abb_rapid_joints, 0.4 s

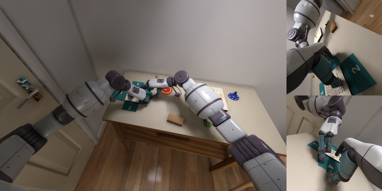R joints 67 21 -50 76 97 -59 -65, 738 94 30, 1 42 -91, 2 91 42, 42, tips 23 14 144, 22 98 145, 8 55 93. L joints 52 41 -38 107 62 -64 -59, 686 144 24, 42 7 -91, -2 100 6, 61, tips 21 -2 153, 22 -113 154, 8 -54 93. Torso joints 479. Base. Head 11 49. Camera 190 15 640, 65 13 -75, 20 -98 0
T_ROB_R: MoveAbsJ [66.7,20.6,-49.7,76.2,97.1,-59.4,-64.6], vmax, fine, tool0;
T_ROB_R: g_MoveTo 42.1;
T_ROB_R: Set_thumb [23.3,14.0,144.4];
T_ROB_R: Set_index [22.5,98.4,145.0];
T_ROB_R: Set_middle [8.4,54.6,93.1];
T_ROB_L: MoveAbsJ [51.6,41.1,-38.2,107.0,62.4,-63.7,-58.7], vmax, fine, tool0;
T_ROB_L: g_MoveTo 61.2;
T_ROB_L: Set_thumb [20.8,-1.9,152.9];
T_ROB_L: Set_index [21.5,-112.6,154.1];
T_ROB_L: Set_middle [8.3,-54.4,93.1];
Set_torso [479.4];
Set_base [0.0,0.0,0.0];
Set_head [11.5,48.7];

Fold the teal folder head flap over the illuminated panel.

T_ROB_R: MoveAbsJ [67.1,19.8,-49.6,75.7,97.2,-59.4,-64.5], vmax, fine, tool0;
T_ROB_R: g_MoveTo 36.8;
T_ROB_R: Set_thumb [21.3,19.0,143.2];
T_ROB_R: Set_index [22.4,98.2,144.6];
T_ROB_R: Set_middle [8.4,54.9,92.7];
T_ROB_L: MoveAbsJ [51.6,40.7,-38.7,105.6,62.9,-63.5,-59.9], vmax, fine, tool0;
T_ROB_L: g_MoveTo 58.4;
T_ROB_L: Set_thumb [27.0,-7.8,154.0];
T_ROB_L: Set_index [25.3,-118.1,154.6];
T_ROB_L: Set_middle [8.3,-54.4,93.3];
Set_base [0.0,0.1,0.0];
